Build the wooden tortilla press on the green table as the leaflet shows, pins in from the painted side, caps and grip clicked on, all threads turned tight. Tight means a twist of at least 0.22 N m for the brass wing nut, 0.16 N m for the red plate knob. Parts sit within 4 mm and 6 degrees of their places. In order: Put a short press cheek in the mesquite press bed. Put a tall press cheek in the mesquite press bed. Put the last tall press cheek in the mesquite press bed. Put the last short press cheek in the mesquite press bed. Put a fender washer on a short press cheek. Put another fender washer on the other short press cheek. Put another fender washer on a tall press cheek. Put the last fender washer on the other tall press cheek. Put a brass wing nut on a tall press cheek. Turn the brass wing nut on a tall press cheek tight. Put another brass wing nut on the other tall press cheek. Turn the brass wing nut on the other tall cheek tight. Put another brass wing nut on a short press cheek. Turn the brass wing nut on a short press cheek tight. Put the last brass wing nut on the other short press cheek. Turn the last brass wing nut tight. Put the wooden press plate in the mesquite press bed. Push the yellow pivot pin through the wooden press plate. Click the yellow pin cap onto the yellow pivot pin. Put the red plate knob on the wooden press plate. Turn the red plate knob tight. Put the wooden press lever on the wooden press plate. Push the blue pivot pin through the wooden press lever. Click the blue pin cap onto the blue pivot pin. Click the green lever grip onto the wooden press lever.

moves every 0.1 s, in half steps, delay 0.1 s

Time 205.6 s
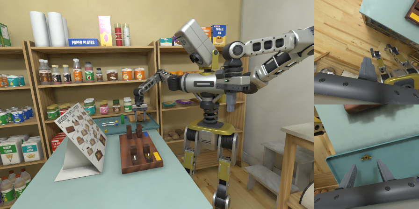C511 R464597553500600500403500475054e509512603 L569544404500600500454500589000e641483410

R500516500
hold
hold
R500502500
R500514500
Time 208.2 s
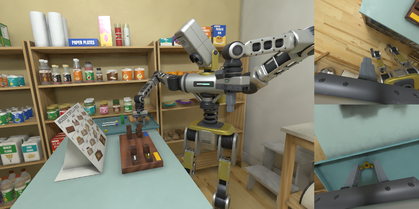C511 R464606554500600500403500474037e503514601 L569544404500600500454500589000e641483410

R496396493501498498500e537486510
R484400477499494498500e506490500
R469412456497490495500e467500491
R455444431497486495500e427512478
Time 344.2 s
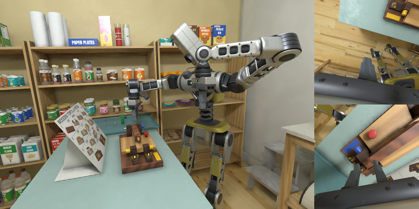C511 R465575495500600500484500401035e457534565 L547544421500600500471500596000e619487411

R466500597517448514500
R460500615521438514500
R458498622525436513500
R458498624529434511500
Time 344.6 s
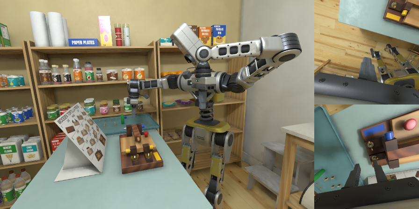C511 R457575517487599510523513404035e460531580 L547544421500600500471500596000e619487411

R458498622531434509500
R458498622533436507500
R456498622536438506500
R456498622538438504500
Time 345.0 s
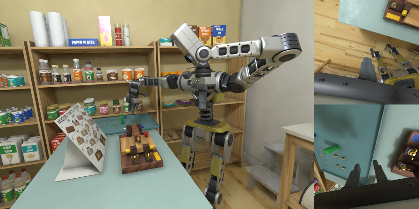C511 R448575543473593523562535430035e471525600 L547544421500600500471500596000e619487411

R458496622540438502500
R460496621544440500500e573466555
R460496621547442497500
R458496620547444495500
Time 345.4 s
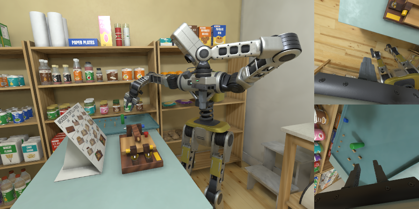C511 R439575569459584535583550476035e487516614 L547544421500600500471500596000e619487411

R458494622549446495500
R458494620551448493500
R458496620553452491500e547460511
R458496620553454489500e536464504
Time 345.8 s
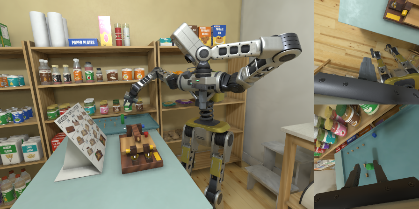C511 R430573595448572546585544528035e501507620 L547544421500600500471500596000e619487411

R458498620556456487500e522466498
R460502617556458485500e507472493
R466522601550466487500e491488493
R472540582539474490500
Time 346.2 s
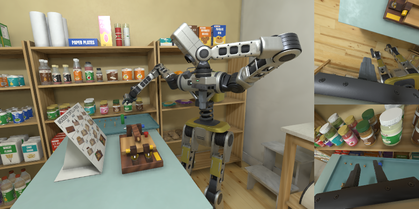C511 R422573621438557554573517566035e506499620 L547544421500600500471500596000e619487411

R481558552527482493500
R489568529517490496500
R493574511508496499500
R496574504
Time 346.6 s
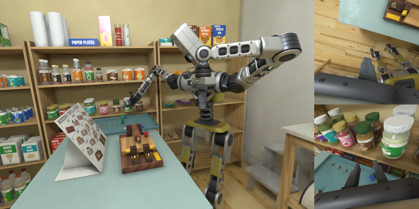C511 R419586631435550557566500575035e500503619 L547544421500600500471500596000e619487411

R500566500
R500552498
R500530498
hold
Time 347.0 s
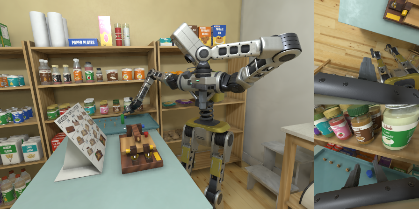C511 R418598631434550557565500576035e491510616 L547544421500600500471500596000e619487411

hold
hold
R500514500e498514500 Le500508502
R502530500
R500536500
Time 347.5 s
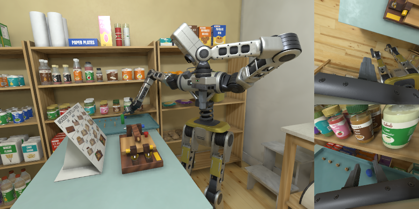C511 R418600631435550557566500575035e490512616 L547544421500600500471500596000e619488411

R500534502
R500532500
R502526500
R500516500
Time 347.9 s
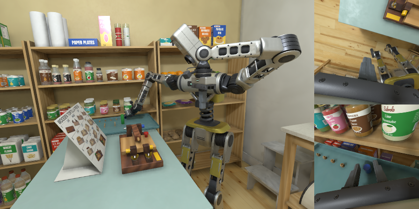C511 R418607631435550557566500576035e486516614 L547544421500600500471500596000e619488411

R500506500
hold
R500498500500500500466
hold
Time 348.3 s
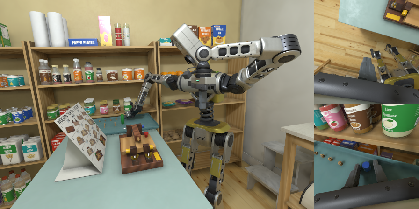C511 R418609631435550557566500575035e485518613 L547544421500600500471500596000e619488411

R500500500
hold
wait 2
R500466498
R500430498500500498500
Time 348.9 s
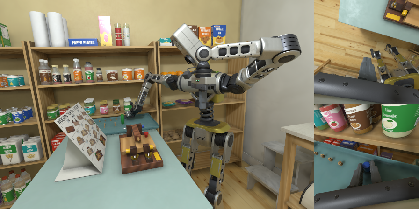C511 R418609632435550557566500575019e485518613 L547544421500600500471500596000e619488411

R503398492500500496500
R502388478499498492500e562438520 L498502504
R508404442498494478500e549442509 L480512524503506506500
R513432407498490464500e522456496 L461522550507514515500
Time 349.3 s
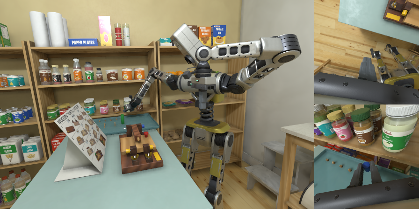C511 R419590629436552556565498576019e496506617 L547544421500600500471500596000e618488411

R518468381496488455500e491478487 L445532571508520519500
R519496371493486449500e467504485 L436536580508522523500
R521510365491482447500e453526483 L433538586508524525500
R522510363491482449500e445542483 L433536588508524525500
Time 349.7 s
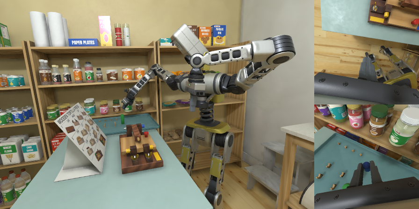C511 R422581606451571550556482581019e496501616 L537550434488599505484493598000e612489410

R524510364489482451500e438556476 L433536586506522525500
R524510364487480450500e435572471 L431536586505522527500
R524508364485478452500 L433536586505522529500
R524506364482478454500 L433536586503522528500
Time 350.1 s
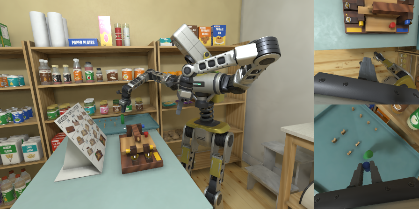C511 R427582577474589537535472590019e484512611 L522558453472595513502487599000e599490410

R526506364482478454500 L433536586501522528500
R523504366480478456500 L431536586501522528500
R524502364478476458500 L433536586501520528500e416512532
R526500364476476457500 L435534584501520528500
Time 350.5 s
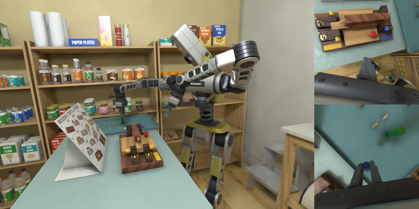C511 R432583548501597523510477597019e470530597 L508566471456588520521488597000e582492414

R526500364474478459500e458546395 L435534584499520530500
R524500364472478459500e464514398 L433536584499518530500
R524498364472478461500e470500397 L438540576497516526500
R523496366469478465500e480506396 L444544563498512522500
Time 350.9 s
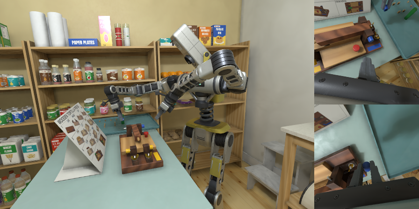C511 R437583519529595507489496599019e460540575 L495573489443578527536495593000e564500421

R522500376469480469500 L453548546498508516500
R519508393473484471500 L463550530
R510526435482492482500 L470548517500502504500
R505538474 L479542510
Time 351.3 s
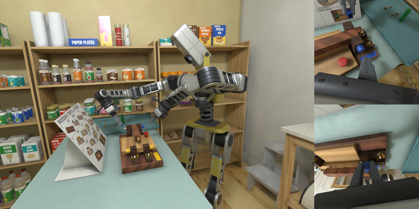C511 R442583493552585494476522595019e457543553 L485583500437572530543500591000e553514427

R500528498498500500500 L489526505500500502500
L496508502
R500502500
hold
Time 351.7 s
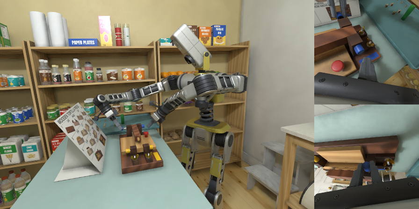C511 R442588489555583491476526593019e458545550 L482589501436571530543500590000e551520428

hold
L494500497
R504500502 L490500497
R506500503 L488500497
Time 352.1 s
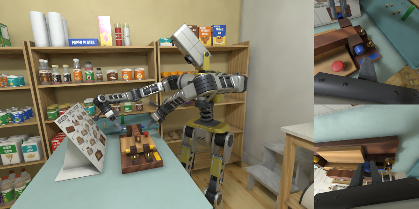C511 R442589489554583491476526594019e458545550 L482589501436571530543500590000e551520429

R508500503 L490500497
R510500503 L494500497e498492504
R512500503
R512500503
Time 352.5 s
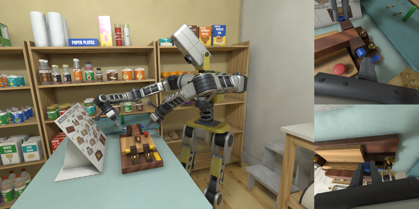C511 R444589490554584491476526594019e458546552 L480589500436571530543500590000e551519429

R512500501
R510500501 L498500500
R510500503
R510500503 L496500500
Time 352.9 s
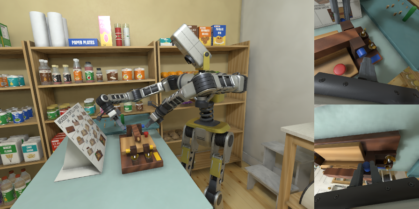C511 R447589490554584491476526594019e458546554 L479589500436571530543500590000e551519430

R512502503 L492500497
R512502503 L490500497
R514502503 L488500495
hold
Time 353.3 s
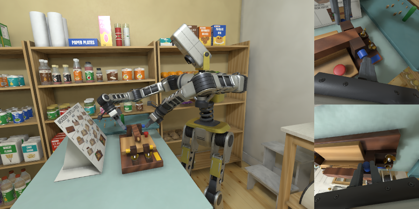C511 R447588491553584490476526594019e459547555 L479589500437571531543500590000e550519430

L490500497500498502500
R510502501 L496500498
R504502500 L502500500
R500502500 L506500501
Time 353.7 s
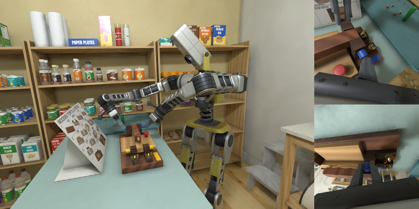C511 R447588491553584490476526594019e459547555 L479589500437571531543500590000e551519430

R496502500 L508500503
R494502497 L510500503
L510500503
hold
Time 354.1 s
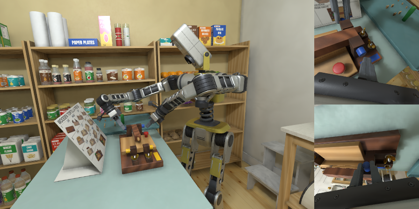C511 R447589490555583491476526594019e459547554 L481589501436571530543500590000e551520429

R498500500
hold
hold
R498502500500502502514 L516480498
R498496500 L535460493500500498500e520462482
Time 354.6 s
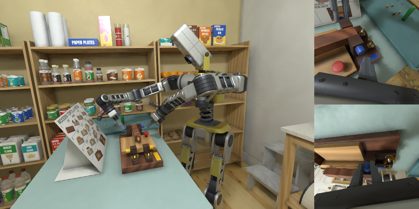C511 R447589490555583491476526594019e459547554 L481589501436571530543500590000e551520429

R502468500 L545440476501498494500e532430479
R502440504504502502500e491470507 L545432456501494490500e547414474
R494440521518514518500e488452523 L550438439502490482500e561410472
R488456543535526532514e490452535 L558452425502486476500e571416475
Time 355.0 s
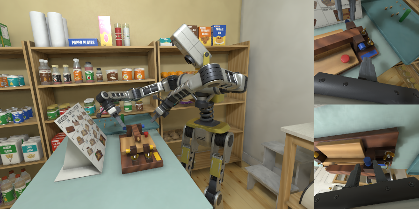C511 R446582491553584491477524594033e458544555 L490578496438573529541498591000e558508424

R483478553540534540500e496462540 L562462420503482472500e577424477
R481494554538538544500e498464538 L562468418503482472500e581442476
R481500554536538546500e500470536 L562468418501482472500
R480500556533536548500e503482532 L564466418501480472500
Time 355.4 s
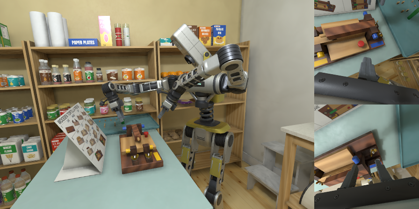C511 R443577501528596506497495600047e456535563 L502569479449583524528490595000e574492418

R480500558531534551500e503478530 L564466418501480472500
R480500558529534555500e503476528 L564466418499480472500
R478496560527530557500e503474526 L565466416497480472500
R478494564524526559500e504478522 L565466416497478474500
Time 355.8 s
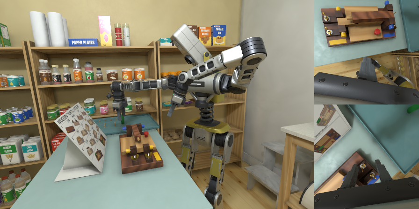C511 R439577513495596526529477593047e457530569 L516562462463591517512486598000e592489413

R477494566524522561500e504480522 L565466416497478474500
R477492568524518563500e504488520 L565466416495478473500
R477490568520510562500 L562466420494478475500
R477490566518502560500 L560468424494480477500
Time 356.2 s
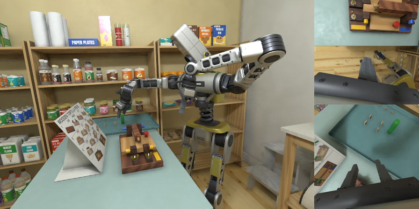C511 R434575527460580546554480582047e458526574 L529554444478597510494488599000e607488411

R477490566516496558500e508458523 L558468425492480477500e524500502
R480488564515490556500e510458523 L555470427492480479500e533494507
R479490566513484554500e516478538 L547474436494482483500e529492509
R481490570511476547500e528504563 L535480455495488487500
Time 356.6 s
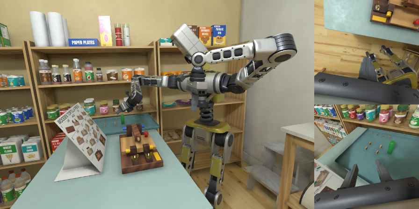C511 R429573541430550552557495582047e460520580 L541547429492600503478495597000e616487411

R481492570510472541500e543532589 L525484468495492489500
R482496564509468533500e575558620 L516492481
R484496561508464525500e607566635 L507498491498498496500
R486494557506462521500e634552630
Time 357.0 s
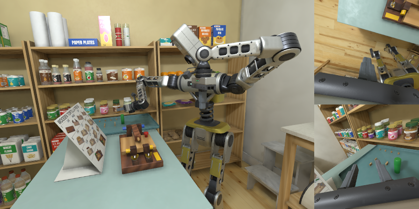C511 R425571556410522538540505591047e470525598 L547544421499600500471499596000e619487412

R486492563507460515500e648514611 L500500500
R483494569509454509500e650472589
R483494575510452503500e635434562 Le500500500
R484502577509450493500e609410537
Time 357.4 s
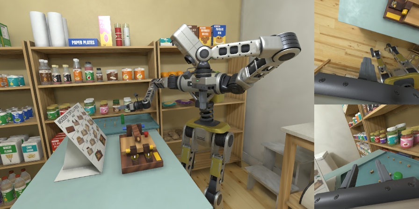C511 R422570569401511511511504599047e500530622 L547544421500600500471500596000e619487412

R484510577508446481500e583414514
R489528569506454477500e563458508
R495550554506468482500e537510508
R497562532503482490500e506532505
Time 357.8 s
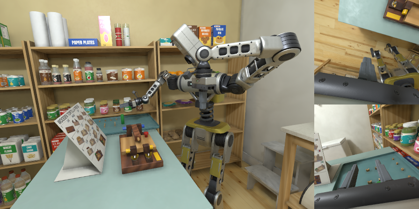C511 R420573584405521476476500597047e519515627 L548544421500600500471500596000e619487412

R497558512e484530500
R498538500500498498500e482520498
R500516500
hold
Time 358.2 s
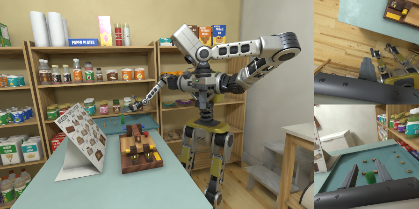C511 R419584588409526469468500595047e518521627 L547544421500600500471500596000e619487412

R500500500
hold
R500508500
R500524502500498500500
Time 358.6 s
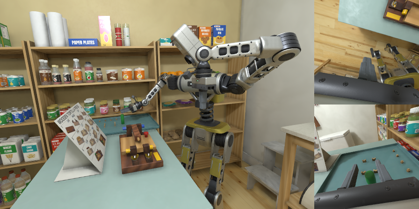C511 R419585588409526469468500595047e518521627 L547544421500600500471500596000e619487412

R500534502
R500536500
R500536498
R500536500
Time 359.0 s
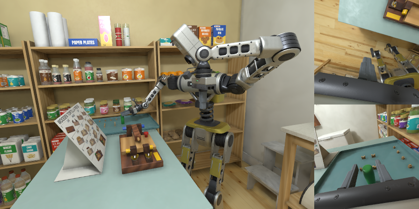C511 R419592589409526468467500594047e514524627 L547544421500600500471500596000e619487412

R500534500
R500532500
R500522500
R500510500
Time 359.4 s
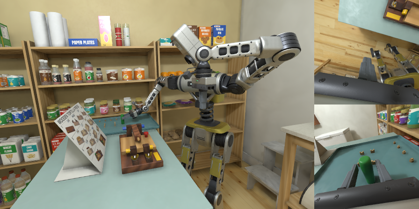C511 R419599589409526468467500594047e510527625 L547544421500600500471500596000e619487412

hold
hold
R500500500500500500460
R500500500500500500460
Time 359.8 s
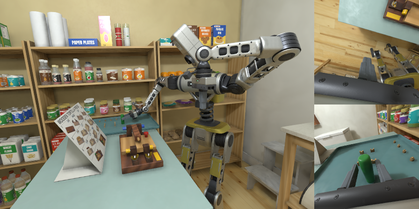C511 R419599589409526468467500594046e509528625 L547544421500600500471500596000e619487412

R500500500500500500468
hold
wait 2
Re516514504
R500500502e539534508
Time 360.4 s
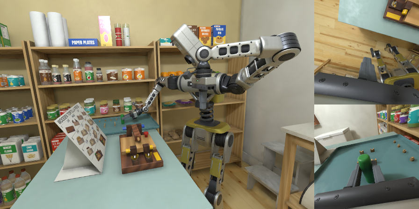C511 R419599589409526468467500594028e509528625 L547544421500600500471500596000e619487412

R500500502e552548507
Re552552503
Re548552499
Re547550497
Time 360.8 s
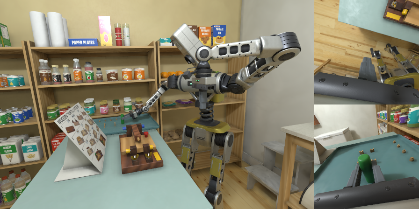C511 R419599589409526468467500594028e519536626 L547544421500600500471500596000e619486412

Re543550492
Re537546490
Re529540489
Re523534488
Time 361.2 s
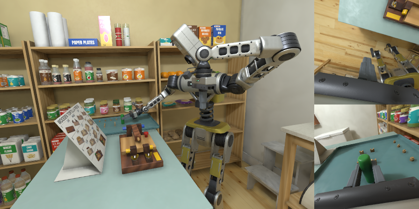C511 R419599589409526468467500594028e528547625 L547544421500600500471500596000e619487412

hold
Re515522491
R500494500
R500464500
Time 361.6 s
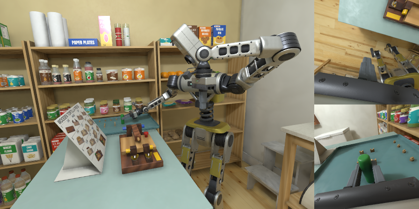C511 R419599589409526468467500594028e532552623 L547544421500600500471500596000e619487412

R500430498
R500406496
R503398492502498498500
R509400475505494492500e507444515
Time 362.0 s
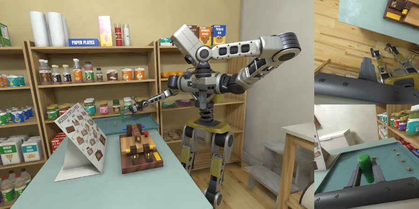C511 R419584588409526468467500594028e535549624 L547544421500600500471500596000e619487412

R517414451509488487500e496428518
R525442430512482481500
R530472417512478477500
R531492411513474475500
